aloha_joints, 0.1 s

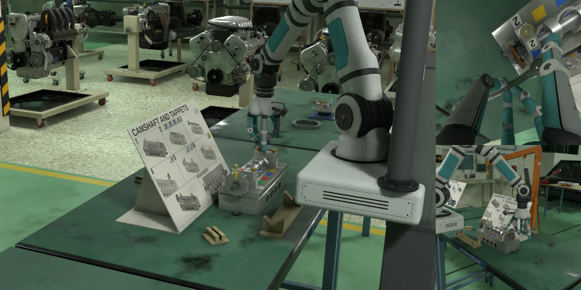R joints 40 21 114 0 45 -45, 428 -307 128, 0 0 -100, 100 8 0, 9, tips 0 -13 146, 95 -30 143, 7 10 146, -8 9 146, -89 -29 145. Torso joints 658. Base. Camera -186 1496 674, 38 -88 -29, -92 -40 3
[0.698, 0.375, 1.984, 0.003, 0.779, -0.784, 0.06, 0.000, -0.013, 0.146, 0.095, -0.030, 0.143, 0.007, 0.010, 0.146, -0.008, 0.009, 0.146, -0.089, -0.029, 0.145, 0.658, 0.000, 0.000, 0.000]

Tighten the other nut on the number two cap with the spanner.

[0.696, 0.371, 1.989, 0.003, 0.778, -0.782, 0.05, -0.001, 0.014, 0.126, 0.100, -0.032, 0.140, 0.006, -0.008, 0.136, -0.003, -0.011, 0.133, -0.089, -0.029, 0.145, 0.658, 0.000, 0.000, 0.000]
